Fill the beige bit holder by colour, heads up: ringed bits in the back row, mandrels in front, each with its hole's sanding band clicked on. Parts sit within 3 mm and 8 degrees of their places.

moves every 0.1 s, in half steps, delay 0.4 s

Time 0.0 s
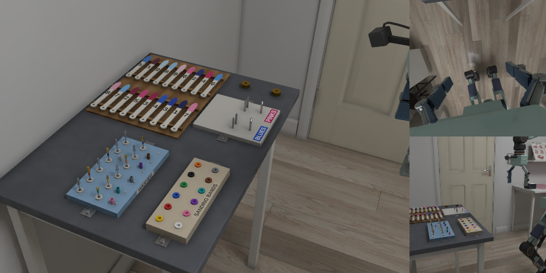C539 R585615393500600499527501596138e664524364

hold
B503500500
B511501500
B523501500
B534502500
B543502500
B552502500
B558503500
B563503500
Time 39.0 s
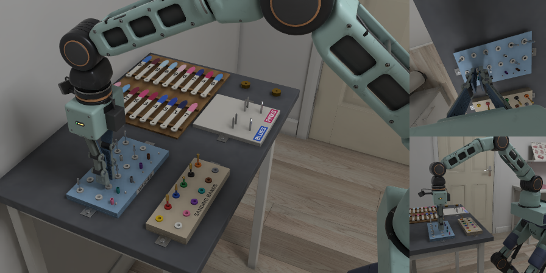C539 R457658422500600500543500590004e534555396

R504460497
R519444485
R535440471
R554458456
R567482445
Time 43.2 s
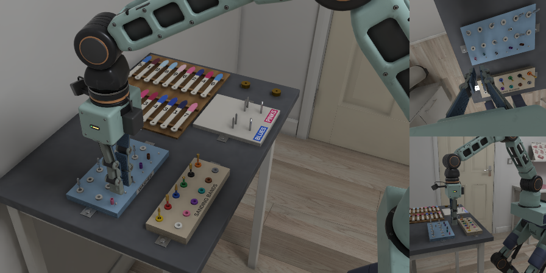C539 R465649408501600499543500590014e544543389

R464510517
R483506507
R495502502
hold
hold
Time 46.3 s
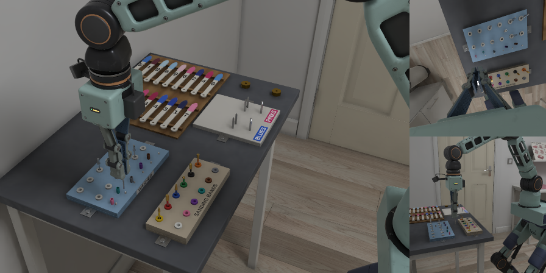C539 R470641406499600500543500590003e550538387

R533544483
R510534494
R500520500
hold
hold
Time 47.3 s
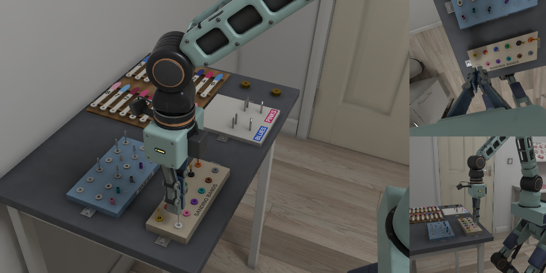C539 R493650395500600500543500590003e564530383

R500520500
R500516500
R500510500
hold
hold
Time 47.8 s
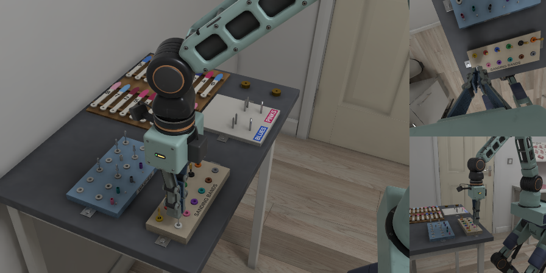C539 R493654395500600500543500590003e562531383

R500500500500500500510
R500500500500500500508
hold
hold
hold
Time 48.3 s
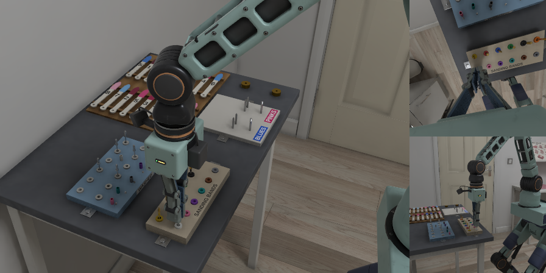C539 R493656395500600500543500590003e561532383

hold
R496480503
R490462511
R468466535
R445482559
R432494571
R431498572
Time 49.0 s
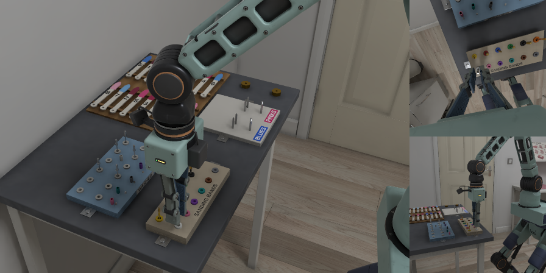C539 R493654395500600500543500590014e562531383

R431500572
R431502572
R433502569
R439504565
R455510549
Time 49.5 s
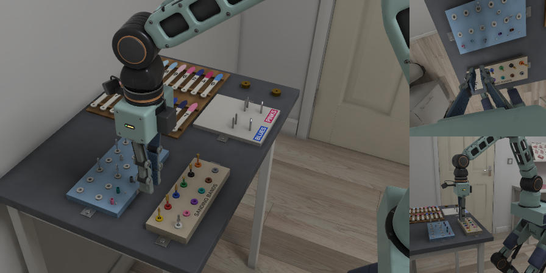C539 R479649410501600499543500590014e552537389

R473512526
R488506510
hold
R500500500
hold
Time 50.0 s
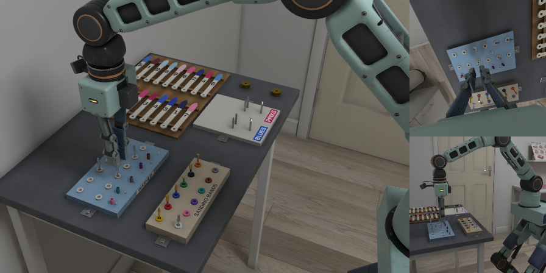C539 R462650428501600499543500590014e538550398

R500502500
R500516500
R500528500
R500524500
R500512500
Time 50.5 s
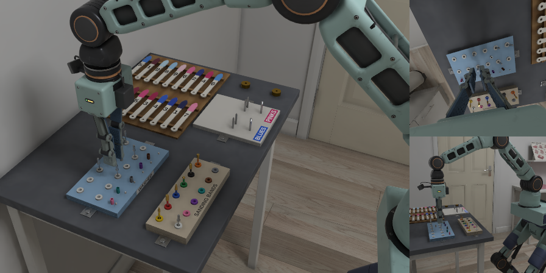C539 R461651429500600500543500590014e537552399

hold
hold
R500500500500500500486
hold
hold
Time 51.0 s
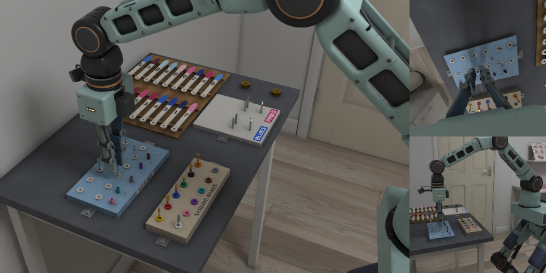C539 R461656429500600500543500590014e536553399

hold
hold
hold
hold
hold
R500480500
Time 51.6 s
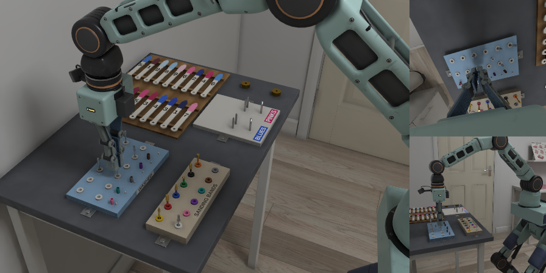C539 R461656429500600500543500590003e536553399

R504458497
R517440489
R533434476
R554452461
R571478449
R577496443
R577498443
